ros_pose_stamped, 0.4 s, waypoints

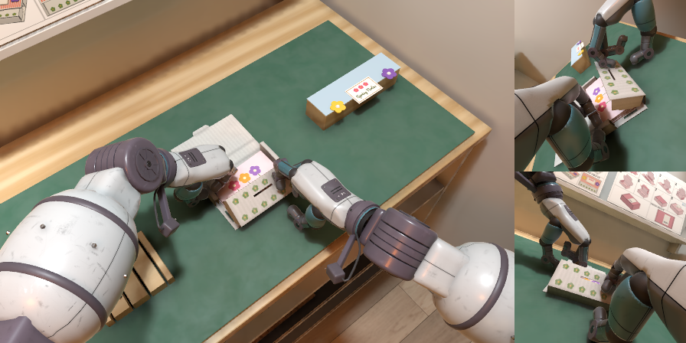R 607 -93 833, 51 14 -85, 86 -16 49, 17, tips 24 32 134, 26 84 135, 9 54 93. L 716 8 823, 15 -5 -99, -3 100 -5, 0, tips 24 -43 132, 27 -68 135, 9 -55 79. Base. Camera 301 190 1579, 44 -31 -84, -61 -79 -2
right_pose: {position: {x: 0.6073, y: -0.0933, z: 0.8330}, orientation: {x: 0.719, y: 0.637, z: 0.249, w: 0.121}}
right_gripper: {position: 0.0165}
right_thumb: {thumb_x: 0.0240, thumb_y: 0.0324, thumb_z: 0.1336}
right_index: {index_x: 0.0256, index_y: 0.0843, index_z: 0.1351}
right_middle: {middle_x: 0.0089, middle_y: 0.0543, middle_z: 0.0926}
left_pose: {position: {x: 0.7165, y: 0.0077, z: 0.8225}, orientation: {x: -0.016, y: 0.997, z: -0.025, w: 0.072}}
left_gripper: {position: 0.0000}
left_thumb: {thumb_x: 0.0242, thumb_y: -0.0430, thumb_z: 0.1325}
left_index: {index_x: 0.0275, index_y: -0.0680, index_z: 0.1348}
left_middle: {middle_x: 0.0087, middle_y: -0.0555, middle_z: 0.0785}
base: {forward: 0.0000, left: 0.0000, turn_left: 0.000}

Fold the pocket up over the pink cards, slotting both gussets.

right_pose: {position: {x: 0.6121, y: -0.0933, z: 0.8308}, orientation: {x: 0.719, y: 0.640, z: 0.246, w: 0.115}}
right_gripper: {position: 0.0163}
right_thumb: {thumb_x: 0.0241, thumb_y: 0.0325, thumb_z: 0.1336}
right_index: {index_x: 0.0255, index_y: 0.0842, index_z: 0.1356}
right_middle: {middle_x: 0.0089, middle_y: 0.0543, middle_z: 0.0927}
left_pose: {position: {x: 0.7161, y: 0.0080, z: 0.8166}, orientation: {x: -0.015, y: 0.997, z: -0.022, w: 0.073}}
left_gripper: {position: 0.0002}
left_thumb: {thumb_x: 0.0253, thumb_y: -0.0561, thumb_z: 0.1257}
left_index: {index_x: 0.0293, index_y: -0.0578, index_z: 0.1305}
left_middle: {middle_x: 0.0087, middle_y: -0.0555, middle_z: 0.0784}
base: {forward: -0.0001, left: 0.0000, turn_left: 0.000}
